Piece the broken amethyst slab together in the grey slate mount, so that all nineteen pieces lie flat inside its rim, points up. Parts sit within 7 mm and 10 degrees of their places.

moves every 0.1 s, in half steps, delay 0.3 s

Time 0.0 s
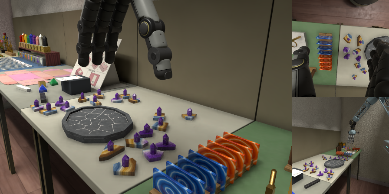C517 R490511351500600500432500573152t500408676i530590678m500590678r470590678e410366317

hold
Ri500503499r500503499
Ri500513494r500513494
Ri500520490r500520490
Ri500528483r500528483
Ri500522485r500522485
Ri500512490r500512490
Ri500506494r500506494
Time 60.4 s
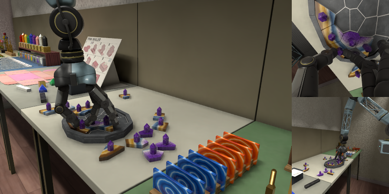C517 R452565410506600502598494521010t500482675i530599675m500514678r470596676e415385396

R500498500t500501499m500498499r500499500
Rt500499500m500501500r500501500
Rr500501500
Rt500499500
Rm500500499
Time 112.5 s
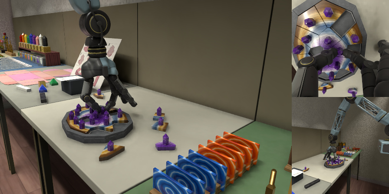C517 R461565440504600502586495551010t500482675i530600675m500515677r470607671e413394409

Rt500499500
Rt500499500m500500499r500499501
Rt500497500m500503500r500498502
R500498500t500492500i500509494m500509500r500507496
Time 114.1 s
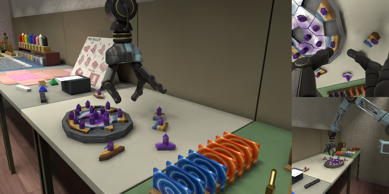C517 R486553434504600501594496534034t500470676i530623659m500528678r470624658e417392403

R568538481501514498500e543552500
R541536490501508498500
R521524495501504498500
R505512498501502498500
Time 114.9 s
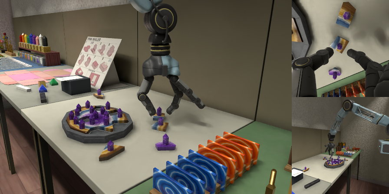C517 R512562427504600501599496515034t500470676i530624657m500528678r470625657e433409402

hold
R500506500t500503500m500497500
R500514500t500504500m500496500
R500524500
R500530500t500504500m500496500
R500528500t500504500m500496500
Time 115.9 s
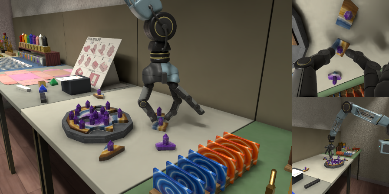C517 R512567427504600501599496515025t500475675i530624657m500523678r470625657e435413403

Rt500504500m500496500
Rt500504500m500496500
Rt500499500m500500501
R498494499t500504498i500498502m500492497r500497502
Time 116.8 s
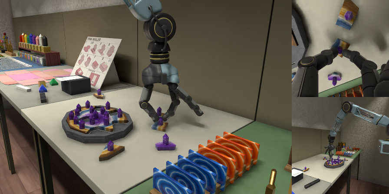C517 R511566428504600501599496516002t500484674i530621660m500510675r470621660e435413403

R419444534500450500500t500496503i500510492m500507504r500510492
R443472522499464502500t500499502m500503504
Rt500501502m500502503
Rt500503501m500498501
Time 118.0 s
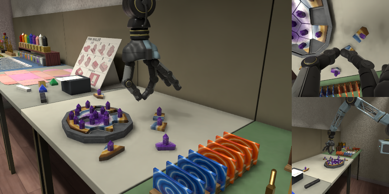C517 R496551434503600503589496545000t500486675i530624657m500510677r470623658e424395399

R531506484500518500500
R532516485500520500500
R532524485501520498500
R531530484499518497500
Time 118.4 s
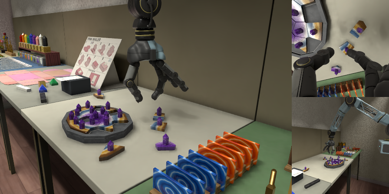C517 R501551432503600502593496536033t500471676i530625656m500527678r470625656e425397400

R527532487498516499500
R520530492500514500500
R514524494500510500500
R510514494
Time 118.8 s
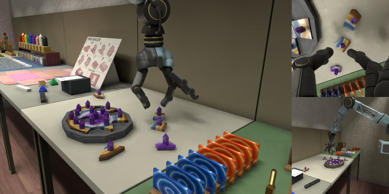C517 R508556428504600501597496523035t500470676i530625657m500528678r470625656e429403401

R504508497501502498500
hold
R500500500
hold
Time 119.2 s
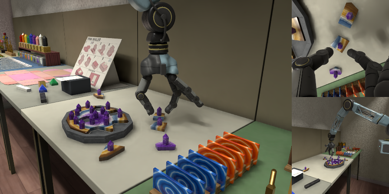C517 R510561427504600501599496517035t500470676i530625657m500528678r470625656e432408402

hold
R500510500t500503500m500497500
R500520500500498500500t500505500m500495500
R502528501m500494500
R502530501t500505500m500494500
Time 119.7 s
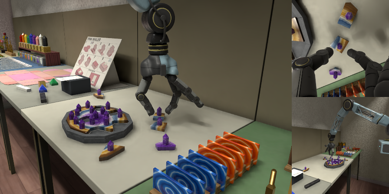C517 R511561427505600501599495516035t500470676i530625657m500528678r470625656e432408402

R500526500t500505500m500494500
R500518500t500505500m500494500
Rt500505500m500494500
Rt500505500m500494500
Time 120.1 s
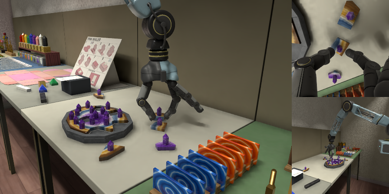C517 R511565427504600501598495517026t500474676i530625657m500523678r470625656e434411402

Rt500505500m500494500
R500500500t500502499m500495498r500499501
Rt500507497i500497503m500487494r500495504
R500500500t500512495i500493506m500480490r500493506
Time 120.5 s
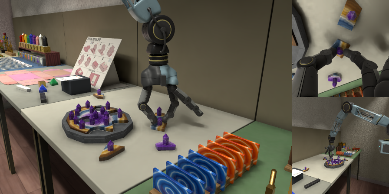C517 R511569427504600501598495517013t500480676i530625657m500516679r470625656e435413403

R500490500t500514494i500491508m500479490r500492506
R497476501t500515494i500492506m500478490r500492506
R484452505500494500500i500492506r500492506
R468434513500486500500i500493505r500492505
R445428523499472502500i500497502r500492505
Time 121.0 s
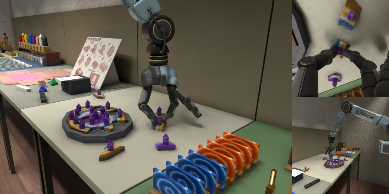C517 R511568427504600501598495517010t500481676i530619662m500514678r470619662e435412403

R425432531499458502500r500492505
R405450539500442500500r500492505
R394472544500432500500r500492504
R396500543499428502500r500492504
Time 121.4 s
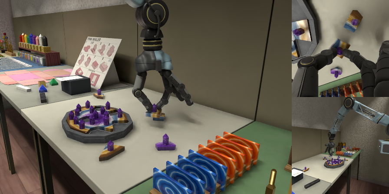C517 R504556430504600502596495528010t500481675i530607671m500514678r470609668e429402401

R409520541499432502500r500493504
R431540529499444502500
R451548520499458502500
R474542511501474503500
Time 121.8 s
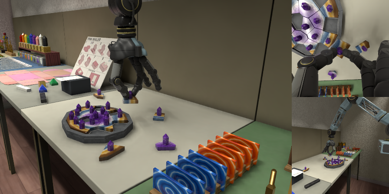C517 R486549438504600504577494563010t500481675i530605672m500514678r470601673e420390398

R489528503502486501500
R498510499
R498502499500500500500
R500500500
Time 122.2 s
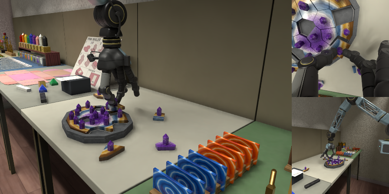C517 R472558444502600504547496588010t500481675i530605672m500514678r470595676e421393400

hold
hold
hold
R500502500
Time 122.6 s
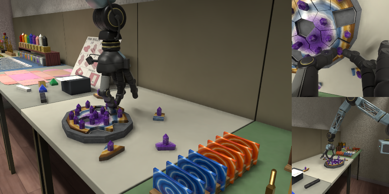C517 R471560444502600505544495589010t500481675i530605672m500514678r470595676e422394400

R499506502
R499508502
R500510500
R500510500
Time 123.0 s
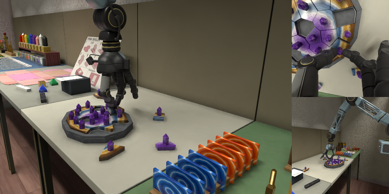C517 R472560444502600505545495589010t500481675i530605672m500514678r470595676e422394400

R500510500
R500510500
R501512498
R502508501
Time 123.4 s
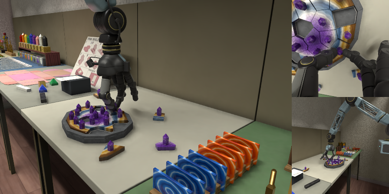C517 R472562444502600504545495589009t500482675i530605672m500514678r470595676e423396400

R500504500
hold
R500502500
hold
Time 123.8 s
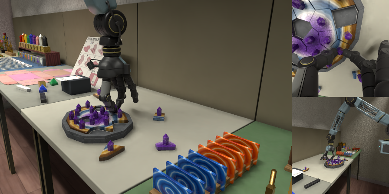C517 R472564444502600504545495589009t500482675i530605672m500514678r470595676e424397401

Rt500507497i500502499m500487495
Rt500501500i500501500m500499500
R500500500t500499500m500501500
hold
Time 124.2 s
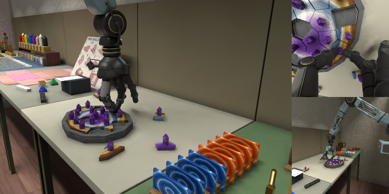C517 R472564444502600505545495589009t500482675i530605672m500514678r470595676e424397401

Rt500499500m500501500
hold
R500498500t500496500i500502499m500505500r500502499
R500496500t500491500i500509494m500510500r500515492
R502492501t500489500i500510493m500512500r500522487
R504484500500498500500t500492500i500515489m500508500r500522486
R517474502500492500500t500497500i500510492r500514490
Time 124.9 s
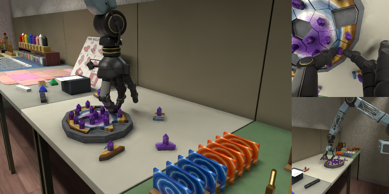C517 R472564444502600505545495589014t500479676i530605672m500517678r470595676e424397401

R536468505500484500500i500509493r500509493e505494487
R561472509500472500500i500505496r500505495
R584486512500462500500i500505496
R604498512500454500500i500503497r500504496
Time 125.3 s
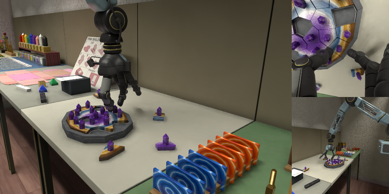C517 R473561444502600505543495590036t500469676i530617663m500528678r470619662e424396400

R613502512500450500500r500505496
R608502513500452500500i500502498
R588502512500460500500
R565508509501472498500
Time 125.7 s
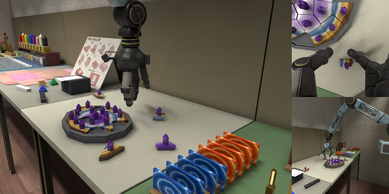C517 R490557446501600505517495598036t500469676i530623659m500528678r470620661e432401395

R539512507501484498500
R519514503503492499500
hold
R501502498
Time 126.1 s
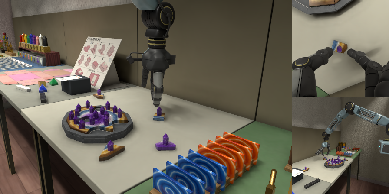C517 R509558449499600504487496599036t500469676i530625657m500528678r470625657e444412390

hold
hold
R500510500t500503500m500496500
R498522499t500505500m500494500
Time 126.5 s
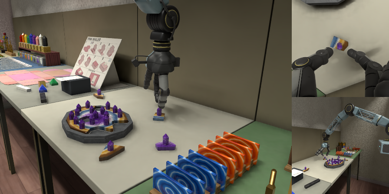C517 R512560449499600505484495599036t500469676i530625657m500528678r470625657e446415390

R497532501t500505500
R500532500498502499500t500505500m500494500
R500526500t500505500m500494500
R500518500500500500500t500505500m500494500
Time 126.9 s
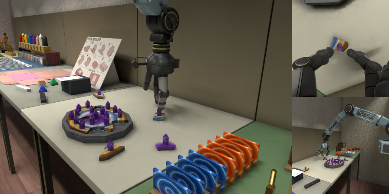C517 R511561449499600505484495599033t500470676i530625657m500527678r470625657e446416390

R501508498t500505500m500494499
R501502498t500505500m500494499
Rt500505500m500494500
Rt500502499m500497499r500499500
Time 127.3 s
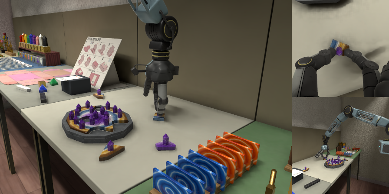C517 R511568449499600505485495599018t500477676i530625657m500519679r470625657e447420392

Rt500507497i500495504m500489495r500497503
Rt500512495i500493506m500481491r500493506
R498488499t500514494i500493506m500479490r500493506
R496470500i500492506m500479490r500491507
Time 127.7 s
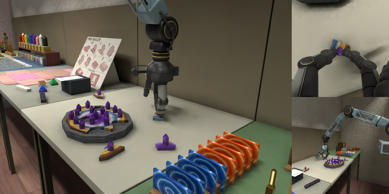C517 R511568449499600505485495599012t500480676i530625657m500515679r470625657e447420391

R483444502i500492506r500492506
R464424504i500492506r500495503
R434412506i500492505r500498501
R405418509i500492505
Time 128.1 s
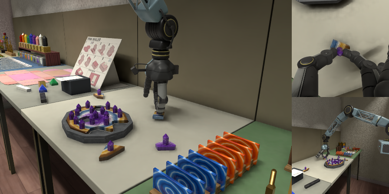C517 R511566449499600505484495599010t500481675i530617663m500514678r470614666e447418391

R383440513499502502500i500492505r500503498
R370466516i500492505
R366486516
R367500512
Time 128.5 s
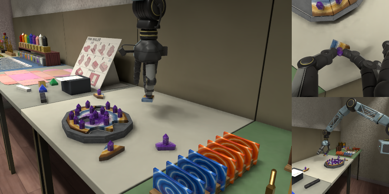C517 R498549450500600505485495599010t500481675i530607670m500514678r470604673e437401389

R384516511
R405534509499502502500
R435554507
R460562504
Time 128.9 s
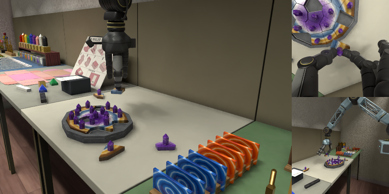C517 R470545453500600505485495599010t500481675i530599675m500514678r470604673e422388392

R481552501
R494532499
R498514499
hold
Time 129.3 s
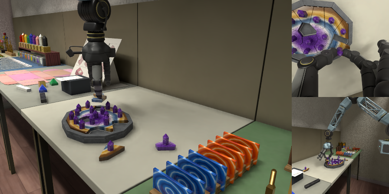C517 R456553455499600505486495599010t500481675i530599675m500514678r470604673e418390399

hold
hold
R500500500
R500506500
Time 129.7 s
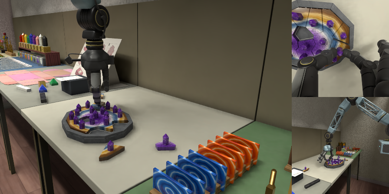C517 R454560455499600505486495599010t500481675i530599675m500514678r470604673e420393401

R500510500
R500510500
R500510500
R500512500
R500512500
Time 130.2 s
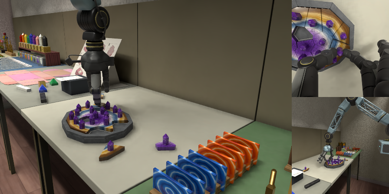C517 R454561455499600505486495599010t500481675i530599675m500514678r470605673e420394401

R500510500
R500506500
hold
hold
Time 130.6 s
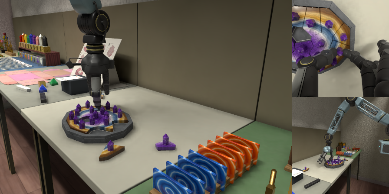C517 R454564455499600504486495599010t500481675i530599675m500514678r470605673e421396402

Rt500508497m500487495r500502499
Rt500501499m500498499r500501500
Rt500499500m500501500
Rr500499500
Rt500499500
Rt500499500m500501500
R499498502t500496500i500502499m500504500r500505497
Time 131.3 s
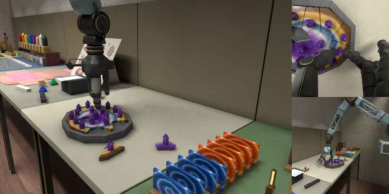C517 R454564455499600505486495599012t500480675i530599675m500515678r470605672e421396403

R500494500t500491500i500512492m500511500r500512493
R501484498500498500500t500489500i500518488m500512500r500518488
R505472494500496500500t500493500i500519487m500508500r500513491
R519458481500486500500t500497500i500514490r500513489
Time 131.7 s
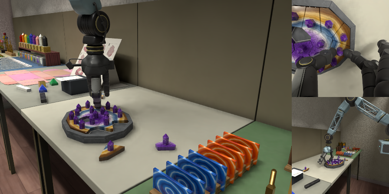C517 R454564455499600505486495599016t500478675i530599675m500517678r470599676e421396403

R535450464500476500500i500509493r500510491e509466453
R556458441500462500500e530474434
R570478426500450500500i500502498r500505496
R581492418500442500500
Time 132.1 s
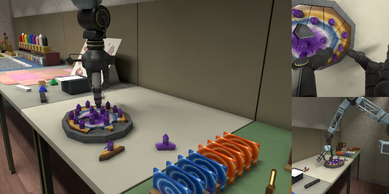C517 R456558454499600505482495598035t500469676i530620661m500528678r470616665e421392399

R583498415499442502500i500501499r500501499
R582500412499440502500i500503497
R586502409500438500500
R589502407500436500500
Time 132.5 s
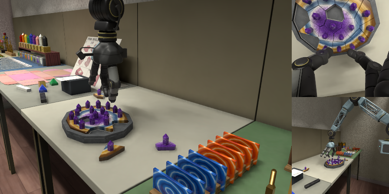C517 R470552439498600504449495586035t500469676i530622659m500528678r470624657e430389383

R590500405500434500500
R592502406500434500500
R589506407500436500500
R577516418500444500500
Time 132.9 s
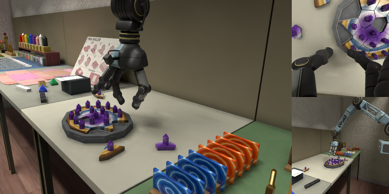C517 R488552420496600502416495554035t500469676i530622659m500528678r470624657e443394363

R561532435501454498500
R542538459501470498500
R524532476500484500500
R510518489500492500500
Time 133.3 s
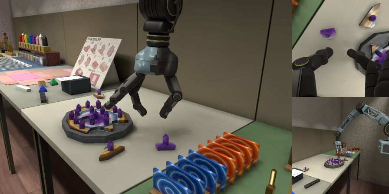C517 R506554401495600500401495511035t500469676i530622659m500528678r470624657e453401344

R502508496
hold
hold
R499500502i500503497
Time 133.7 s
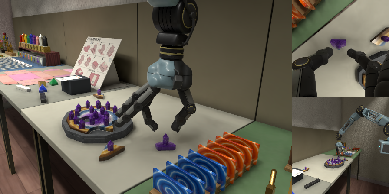C517 R513560394495600500400495495035t500469676i530622659m500528678r470624657e458408338

R502508501t500503500m500497500
R503520499498502499500t500504500m500495500
R503528499t500504500i500503497
R500530500t500504500m500495500
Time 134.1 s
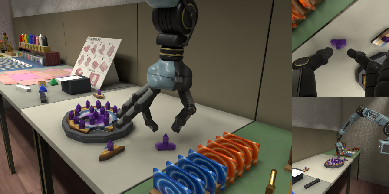C517 R513561394495600500400495495035t500469676i530622659m500528678r470624657e458408339

R501524498t500504500m500495500
R501516498t500504500m500495500
R500508500t500504500m500495500
Rt500504500m500495500
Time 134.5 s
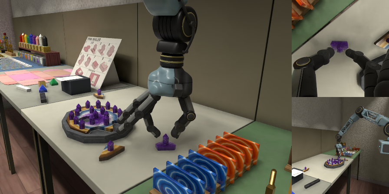C517 R513566394495600500400495495026t500473676i530621660m500523678r470624657e460412340

Rt500504500m500495500
Rt500504500m500495500
Rt500501500m500499500
R500498500t500504499i500503498m500492497r500498502
